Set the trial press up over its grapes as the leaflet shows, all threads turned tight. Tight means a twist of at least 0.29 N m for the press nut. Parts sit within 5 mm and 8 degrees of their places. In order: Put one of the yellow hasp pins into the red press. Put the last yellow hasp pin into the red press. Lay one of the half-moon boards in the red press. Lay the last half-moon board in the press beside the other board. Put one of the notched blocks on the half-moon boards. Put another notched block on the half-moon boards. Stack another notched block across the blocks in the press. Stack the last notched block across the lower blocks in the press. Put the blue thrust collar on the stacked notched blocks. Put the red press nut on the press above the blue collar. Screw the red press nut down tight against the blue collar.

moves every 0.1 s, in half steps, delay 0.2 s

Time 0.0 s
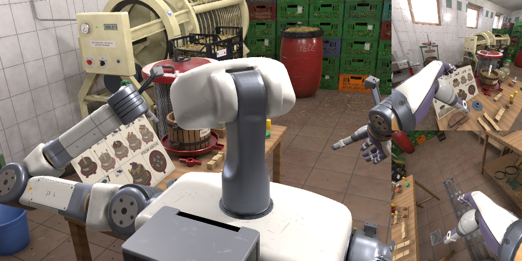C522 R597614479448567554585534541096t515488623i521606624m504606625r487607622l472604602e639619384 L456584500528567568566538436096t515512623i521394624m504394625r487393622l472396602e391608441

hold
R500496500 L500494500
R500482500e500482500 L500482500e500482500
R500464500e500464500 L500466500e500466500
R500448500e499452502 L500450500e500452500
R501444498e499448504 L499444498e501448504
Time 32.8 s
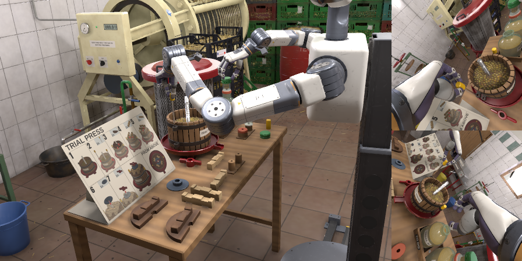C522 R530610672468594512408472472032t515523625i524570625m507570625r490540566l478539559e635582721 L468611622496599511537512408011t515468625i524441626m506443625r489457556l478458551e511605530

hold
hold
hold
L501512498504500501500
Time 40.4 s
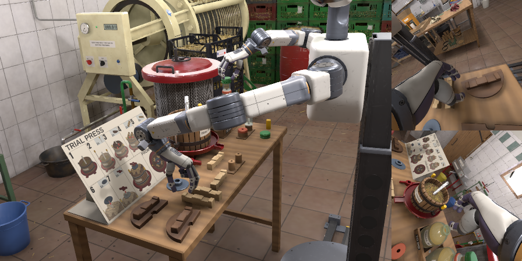C522 R530610672468594511408472472032t515523625i524570625m507570625r490540566l478539559e635582721 L478663519501598479404507526041t515481625i523425626m507425625r490460566l479461560e516589497

L501534482
L500524492500500500500
hold
L500502500
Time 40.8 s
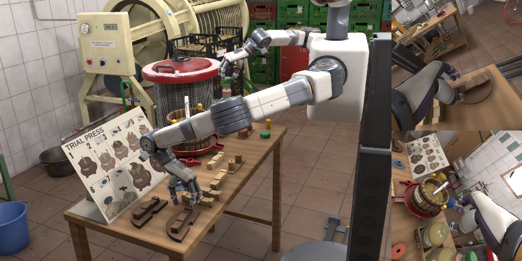C522 R530610672468594512408472472032t515523625i524570625m507570625r490540566l478539559e635582721 L479669511498598478407507537041t515481625i523425626m507425625r490460566l479461560e517591494

hold
hold
L501516502
L503532503500498500500
L503540503
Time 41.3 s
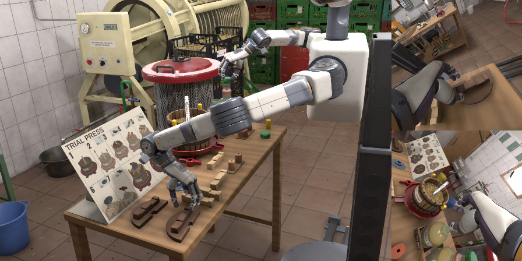C522 R530610672468594512408472472032t515523625i524570625m507570625r490540566l478539559e635582721 L479671510498598478407507537041t515481625i523425626m507425625r490460566l479461560e517592494

L499532502
L499520502
hold
hold
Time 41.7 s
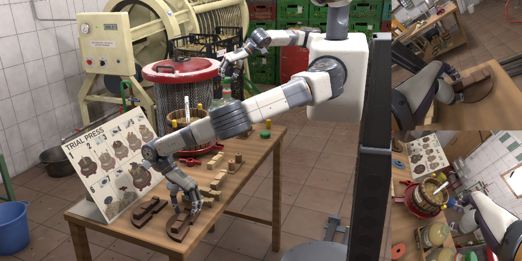C522 R530610672468594512408472472032t515523625i524570625m507570625r490540566l478539559e635582721 L480678511499598478407507536041t515481625i523425626m507425625r490460566l479461560e517596496

Lt500493500i500506500m500505500
hold
Lt500493500i500506500m500505500
Lt500495500i500506500m500505500
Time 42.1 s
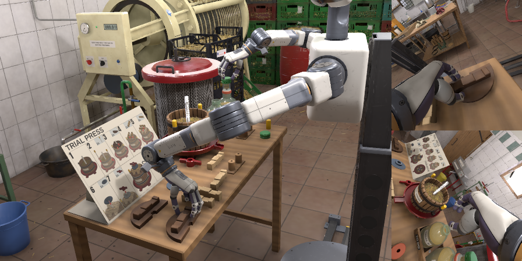C522 R530610672468594512408472472032t515523625i524570625m507570625r490540566l478539559e635582721 L479679511499598478407507537039t515480625i523426626m507426625r490460566l479461560e517596496

Lt500495500i500506500m500505500
Lt500495500i500506500m500505500
Lt500495500i500501500m500505500
Lt500500499m500505500
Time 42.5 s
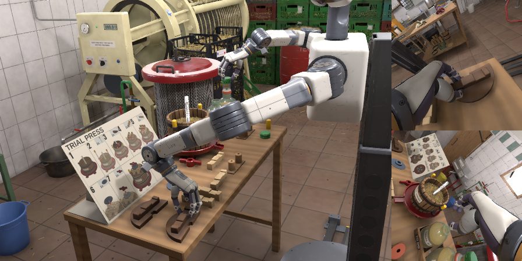C522 R530610672468594512408472472032t515523625i524570625m507570625r490540566l478539559e635582721 L480679511499598478407507537023t515472625i524434626m507433625r490460566l479461560e517596496

Lt500494498i500505499m499502499
Lt501486495i499510497m499505497r500500498l500500498
Lt502477493i499512496m499508496r500500497
Lt502477492i498512496m500509496l501500497
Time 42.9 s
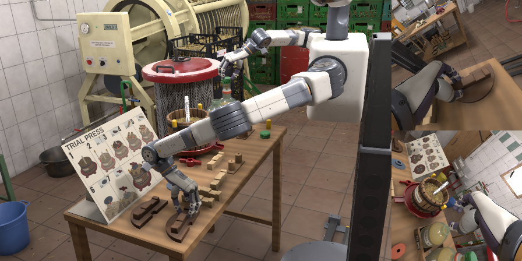C522 R530610672468594512408472472032t515523625i524570625m507570625r490540566l478539559e635582721 L479679511499598478407507537021t515471624i524436626m506436626r490460566l479461560e517596496

Lr500500497
Lt503478493r500500497l501499498
Ll501500498
Lr500500497l500500498
hold
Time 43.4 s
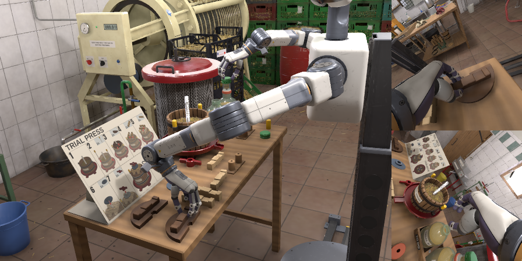C522 R530610672468594512408472472032t515523625i524570625m507570625r490540566l478539559e635582721 L479679511499598478407507536019t514470624i524436626m507436625r490460561l479460556e517596496

Lr500499497l500500498
L500486500
L500462500r500499498l500499498
L500446508500496500500e501472488
L502448521500490500500e496472499
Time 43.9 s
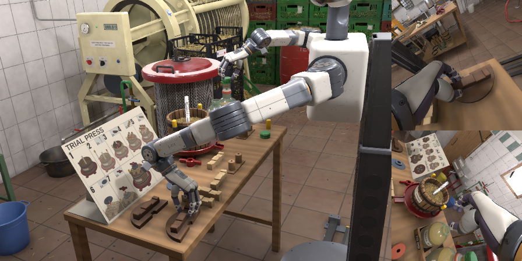C522 R530610672468594512408472472032t515523625i524570625m507570625r490540566l478539559e635582721 L480677511499598478407507537019t515470624i524436626m507436625r490459558l479460553e517596496

L503458540498480499500r500499499l500499499
L504464557498466499500
L504464572500454500500
L506464583500444500500r500498499
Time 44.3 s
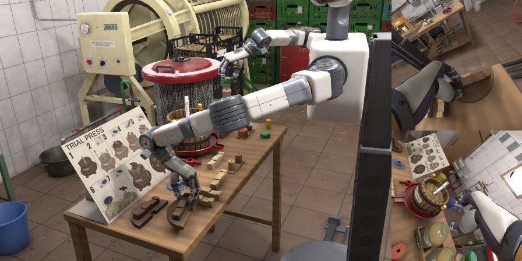C522 R530610672468594512408472472032t515523625i524570625m507570625r490540566l478539559e635582721 L480667516501597478404507527019t515470624i524436626m507436625r490459557l478459552e517591495

L505462591498440499500
L506464595498436499500e491498524
L506464595500434500500e494490515
L504466588500434500500
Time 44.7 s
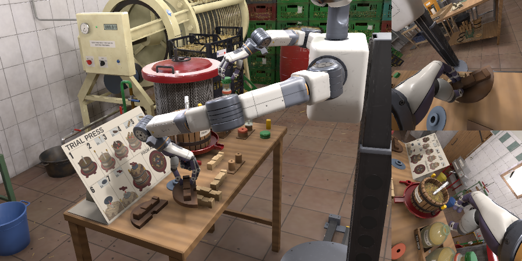C522 R530610672468594512408472472032t515523625i524570625m507570625r490540566l478539559e635582721 L481660533509597479401507488019t515470624i524436626m507436625r490457556l478458551e514591501

L506466583500436500500
L507468577498436499500
L506468574500436500500
L504468572500436500500e510488474
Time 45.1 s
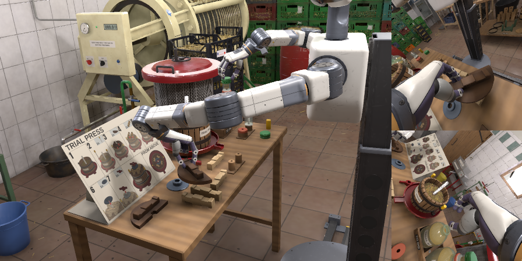C522 R530610672468594512408472472032t515523625i524570625m507570625r490540566l478539559e635582721 L483654550517597484413507451019t515470624i524436626m507436625r490457556l478458551e514590503

L505468570500434500500e511486468
Re502496501 L506468568500434500500e511486468
L506470566500434500500e514486466
L506468568502434501500e513478468
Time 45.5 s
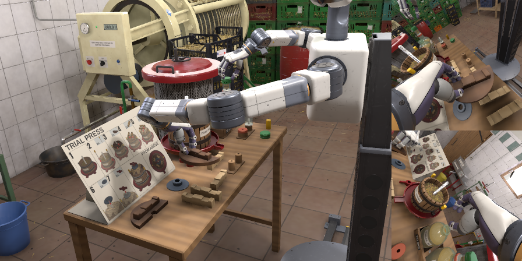C522 R530610672468594512408472472032t515523625i524570625m507570625r490540566l478539559e635582721 L484647566523597493448506415019t515470624i524436626m507436625r490457556l478458551e515588498

L506470568500434500500
L505470570500434500500
L506470573502436501500
L508472575502436501500
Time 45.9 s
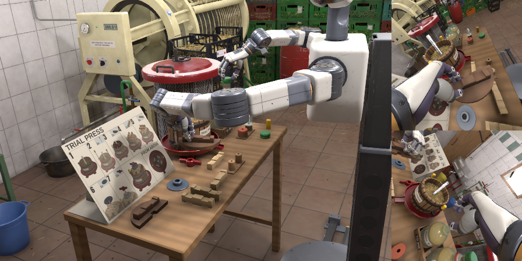C522 R530610672468594512408472472032t515523625i524570625m507570625r490540566l478539559e635581721 L485641581525597504491506401019t515470624i524436626m507436625r490457556l478458551e517584493

L510474576500436500500e496444513
L510474576501440498500e491424533
L508476575502444499500e488416551
L506480573502450501500e489418561
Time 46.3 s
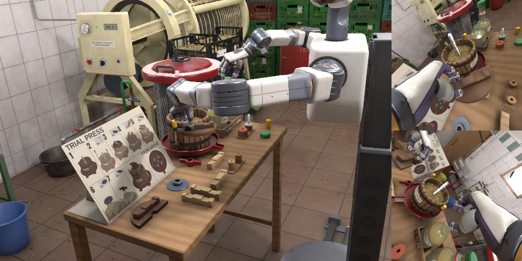C522 R530610672468594512408472472032t515523625i524570625m507570625r490540566l478539559e635581721 L487635596521597514535506406019t515470624i524436626m507436625r490457556l478458551e518577493

L509484569500452500500e489436568
L510484574501452498500e485472567
L508484581501448498500e481496576
L505486587502448499500e481500588
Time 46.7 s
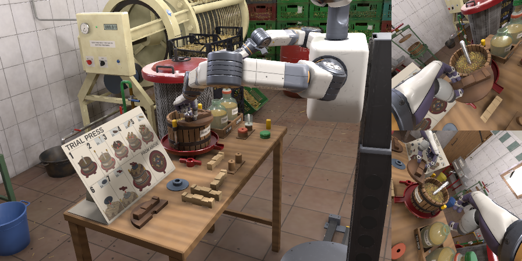C522 R530610672468594512408472472032t515523625i524570625m507570625r490540566l478539559e635581721 L488632609515597520561507421019t515470624i524436626m507436625r490457556l478458551e515562504

L504490582502454501500e485498589
L502500567502466501500e490502578
L496510549
L492516535
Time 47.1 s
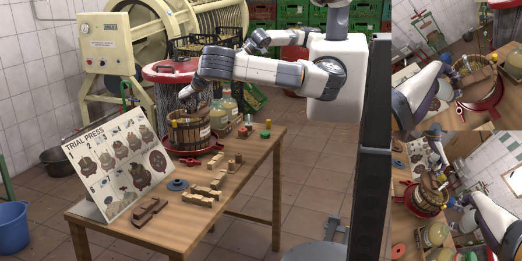C522 R530610672468594512408472472032t515523625i524570625m507570625r490540566l478539559e635581721 L489630628508597525585507448019t515470624i524436626m507436625r490457556l478458551e512561521

L493514517
L496508505
hold
L500500500
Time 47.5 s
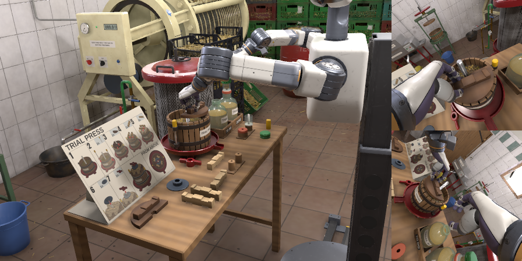C522 R530610672468594512408472472032t515523625i524570625m507570625r490540566l478539559e635581721 L488632634506597525588507452019t515470624i524436626m507436625r490457556l478458551e511563530

hold
Lt504478493i498512496m499508497
hold
hold
L495510505500498494500
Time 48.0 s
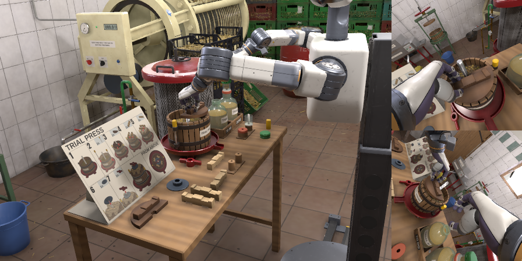C522 R530610672468594512408472472032t515523625i524570625m507570625r490540566l478539559e635581721 L488633634506596526587507452019t515470624i524436626m506436625r490457556l478458551e510563530

L487524511498496491500
L489538509
L495544505
L498542499501500498500e496520505
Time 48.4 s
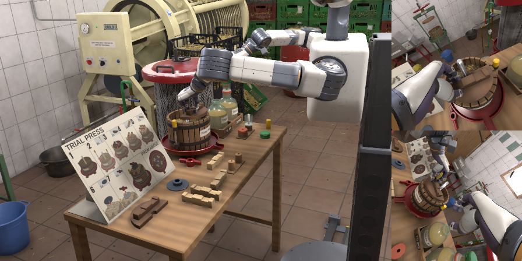C522 R530610672468594512408472472032t515523625i524570625m507570625r490540566l478539559e635581721 L486635635509596525588504453019t515470624i523436626m506436625r490457556l478458551e510565532

L498532499
L500520500
L500514500t502483495i499510497m500506498
L500506500t501494498i500503499m500502499
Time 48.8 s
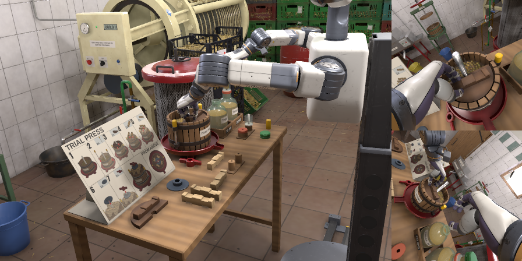C522 R530610672468594512408472472032t515523625i524570625m507570625r490540566l478539559e635581721 L486643636511596525588502453019t515470624i523436626m506436625r490457556l478458551e509569534

Lt500501500i500499500m500499500
Lt500503500i500497500m500497500
Lt500504500i499495500m500495500
Lt500506500i500495500m500494500r500502504l501502502
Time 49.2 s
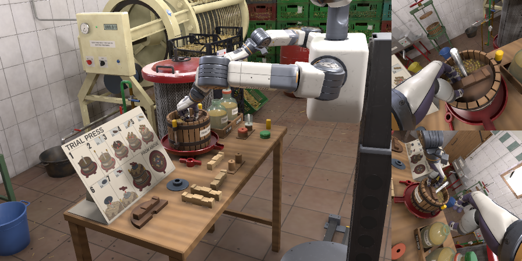C522 R530610672468594512408472472032t515523625i524570625m507570625r490540566l478539559e635581721 L486645636511596525588502453020t515471624i524436626m506436625r490457556l478458551e509570534

Lt500504500m500497501r500501503l501503503
L500500500t500502500r500502507l501502505
Lr500501504
hold
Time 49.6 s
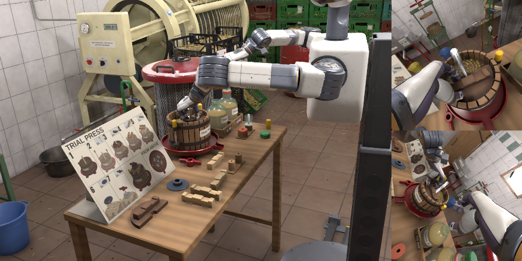C522 R530610672468594512408472472032t515523625i524570625m507570625r490540566l478539559e635581721 L486645636511596525588502453032t515477625i523430626m506430625r490458558l479460553e509570534

Lt500499500r500500502l500500502
hold
Lr500500502l500500502
Lr500500502l500500502
L500486500
L500462500r500501501
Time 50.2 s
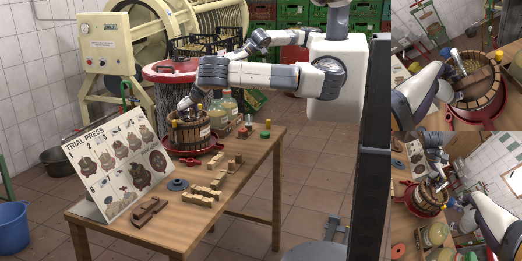C522 R530610672468594512408472472032t515523625i524570625m507570625r490540566l478539559e635581721 L486645636511596525588502453031t515476624i523430626m506430626r490459564l479461558e509570534

L498450491t500506500i500495500m500495500
L499456475e506468473
L496470449e506474450
L491482421e508486421
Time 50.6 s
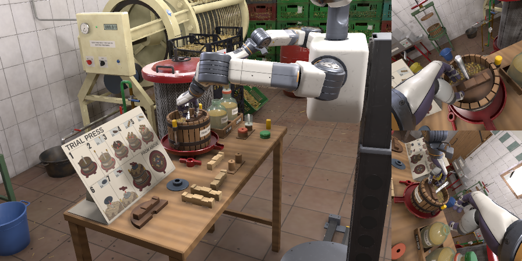C522 R530610672468594512408472472032t515523625i524570625m507570625r490540566l478539559e635581721 L486638635510596525589502454036t515479625i523427626m506428626r490460566l478461559e510567532

L487496401501500502500e511498401
L484506389e517502395
L479510390e523506398
L475516391500502500500e527508404
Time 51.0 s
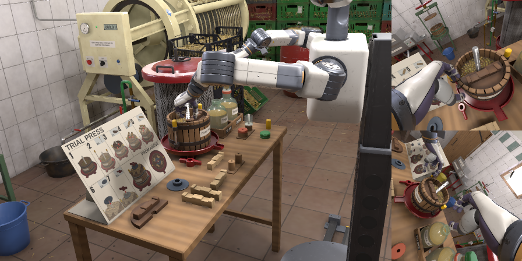C522 R530610672468594511408472472032t515523625i524570625m507570625r490540566l478539559e635581721 L484635618509596526589504454042t515482624i523425626m506425626r490460566l478461559e511564518

L470522392502502501500e531518407
L468528393e532520416
L464532394502500501500e534520424
L460534399e534530431
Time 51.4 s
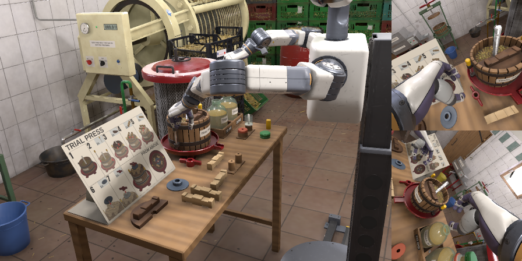C522 R530610672468594511408472472032t515523625i524570625m507570625r490540566l478539559e635581721 L478638596509596527588505453042t515482624i523425626m506425626r490460566l478461559e517566498

L455536404501500502500e532536440
L452538405e532530447
L448538404501500502500e530534454
L448540404
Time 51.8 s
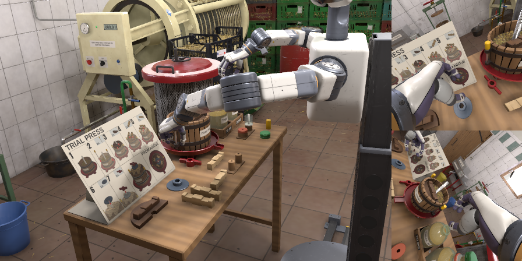C522 R530610672468594512408472472032t515523625i524570625m507570625r490540566l478539559e635581721 L470645576508596528588506453042t515482624i523425626m506425626r490460566l478461559e524572483

L446538404501502502500
L450534407501502502500
L450534405
L453534401
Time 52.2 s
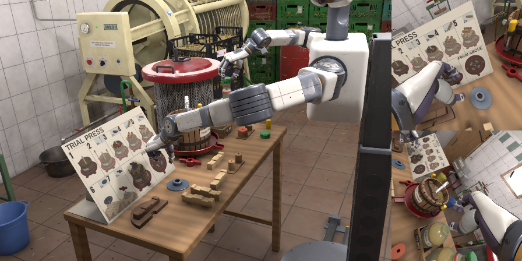C522 R530610672468594512408472472032t515523625i524570625m507570625r490540566l478539559e635581721 L461652559507596529588507453042t515482624i523425626m506425626r490460566l478461559e529578475

L454534398501500502500
L458532401
L461534404501502502500
L466534409
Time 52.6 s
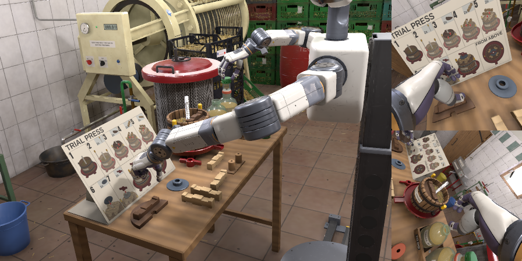C522 R530610672468594512408472472032t515523625i524570625m507570625r490540566l478539559e635581721 L450660536506595530588509453042t515482624i523425626m506425626r490460566l478461559e533585471

L475536428e493528509
L484540454e490524512
L491534479e490516512
L496522491
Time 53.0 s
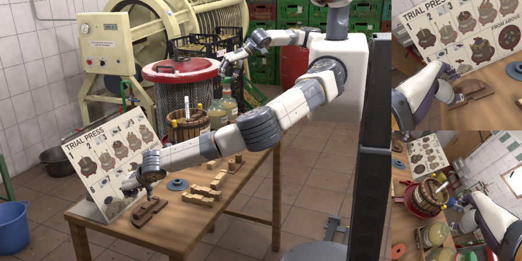C522 R530610672468594512408472472032t515523625i524570625m507570625r490540566l478539559e635581721 L443667519506595531587510452042t515482624i523425626m506425626r490460566l478461559e534593471

L501510498
hold
hold
hold
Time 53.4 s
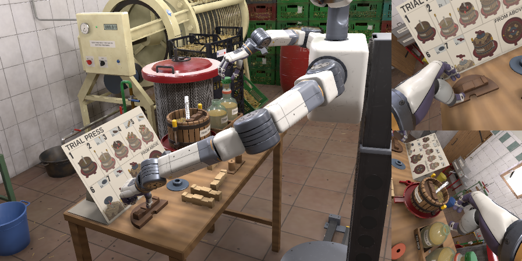C522 R530610672468594512408472472032t515523625i524570625m507570625r490540566l478539559e635581721 L443671518506595530587510452042t515482624i523425626m506425626r490460566l478461559e532595473

hold
L498516501
L498530501
L499538502
L500532500
L500522500e500522506
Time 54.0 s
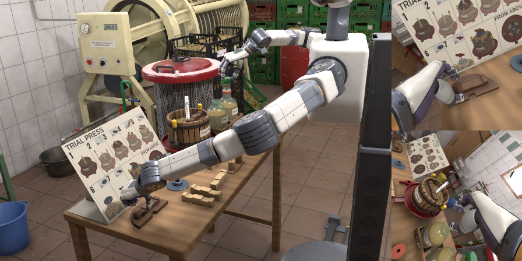C522 R530610672468594512408472472032t515523625i524570625m507570625r490540566l478539559e635581721 L443673518506595530587510452042t515482624i523425626m506425626r490460566l478461559e532597474

hold
hold
Lt500493500i500506500m500506500
hold
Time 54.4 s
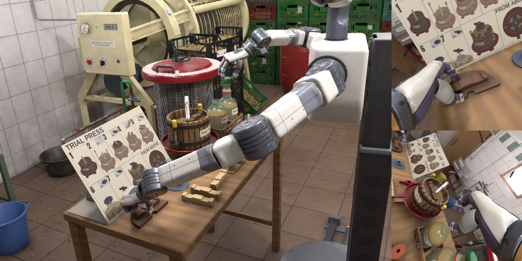C522 R530610672468594512408472472032t515523625i524570625m507570625r490540566l478539559e635581721 L443679518506595530587510452042t515482624i523425626m506425626r490460566l478461559e532601475

Li500506500m500506500
Lt500495500i500506500m500506500
Lt500496500i500506500m500506500
Lt500496500i500506500m500506500
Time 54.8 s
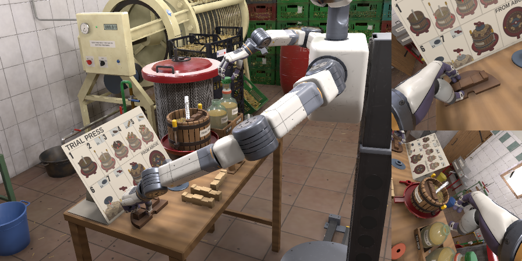C522 R530610672468594512408472472032t515523625i524570625m507570625r490540566l478539559e635581721 L443679518506595530587510452030t515476625i523430626m506431626r490460566l478461559e532601475

Lt500495500i500506500m500506500
Lt500499499i500502499m500502499
Lt501490497i499505498m500504497r500500499l501500499
Lt502482494i499508497m500507496r500500497l501500497
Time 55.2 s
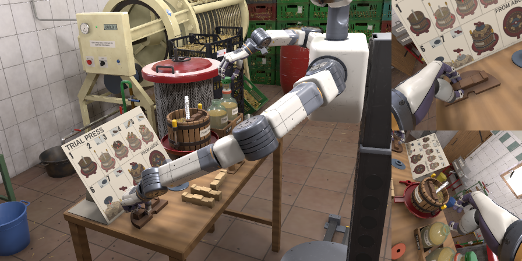C522 R530610672468594512408472472032t515523625i524570625m507570625r490540566l478539559e635581721 L443679518506595530587510452021t515473625i524437626m506437626r490460566l478461559e532601475

Lt502477493i499510497m500510496
Lr500500497l501500497
Li498511497m499510496r500500497l501500497
hold
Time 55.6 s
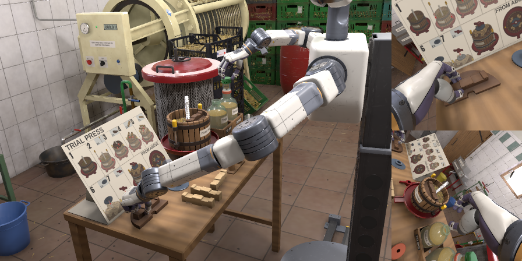C522 R530610672468594512408472472032t515523625i524570625m507570625r490540566l478539559e635581721 L443679518506595530587510452019t515471624i524437625m507437625r491460563l479461557e532601475

Lr499500497l500500498
hold
L500484500r500499497l500499498
L500458500
L505436512
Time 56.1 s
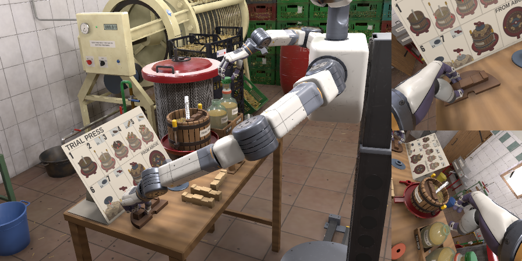C522 R530610672468594512408472472032t515523625i524570625m507570625r490540566l478539559e635581721 L443679518506595530587510452019t515471624i523437626m506437625r490460559l479461554e532601475

R502500501 L514428531i499511496r499499499l500499499
L524428555
L528430577502500499500
L531438590t503479493r500499499l500499499e499458496
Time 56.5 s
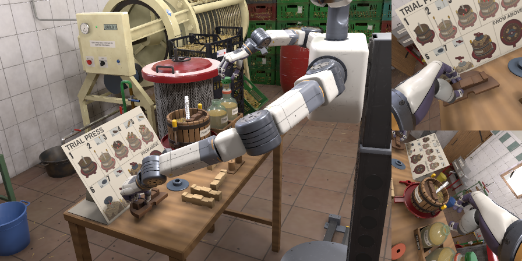C522 R530610672468594512408472472032t515523625i524570625m507570625r490540566l478539559e635581721 L444668520506595530587510452019t515471624i524437626m506437625r490459557l479460552e534595472

L528440597
L526440599
L522442600502500499500
L517442601
